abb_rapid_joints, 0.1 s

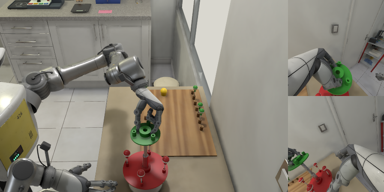R joints 56 65 -20 143 -127 87 -50, 509 -121 258, 43 73 -53, 85 -52 -2, 104, tips 9 -10 133, 25 112 135, 7 113 135, -11 113 131. L joints 81 62 -50 119 81 -61 84, 627 50 317, -10 -61 -79, -99 15 1, 22, tips 14 -23 134, 17 -75 135, 7 -48 68, -11 -47 60. Torso joints 652. Base. Camera 752 -586 986, -16 76 -62, 98 20 0
T_ROB_R: MoveAbsJ [55.7,64.9,-19.9,143.3,-127.1,87.2,-50.4], vmax, fine, tool0;
T_ROB_R: g_MoveTo 103.7;
T_ROB_R: Set_thumb [8.8,-10.0,133.1];
T_ROB_R: Set_index [24.9,112.2,134.9];
T_ROB_R: Set_middle [6.5,112.7,135.3];
T_ROB_R: Set_ring [-11.4,113.1,131.3];
T_ROB_L: MoveAbsJ [80.6,62.0,-49.9,118.8,80.5,-60.8,84.4], vmax, fine, tool0;
T_ROB_L: g_MoveTo 22.4;
T_ROB_L: Set_thumb [14.1,-23.0,133.9];
T_ROB_L: Set_index [16.6,-74.9,135.2];
T_ROB_L: Set_middle [6.8,-48.3,67.9];
T_ROB_L: Set_ring [-10.7,-47.1,60.3];
Set_torso [652.0];
Set_base [0.0,0.0,0.0];

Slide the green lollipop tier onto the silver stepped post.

T_ROB_L: MoveAbsJ [80.6,62.1,-49.9,118.8,80.6,-60.7,84.3], vmax, fine, tool0;
T_ROB_L: g_MoveTo 7.9;
T_ROB_L: Set_thumb [14.1,-39.6,129.9];
T_ROB_L: Set_index [18.5,-59.1,131.3];
T_ROB_L: Set_middle [6.8,-47.9,68.3];
T_ROB_L: Set_ring [-10.7,-46.4,60.4];
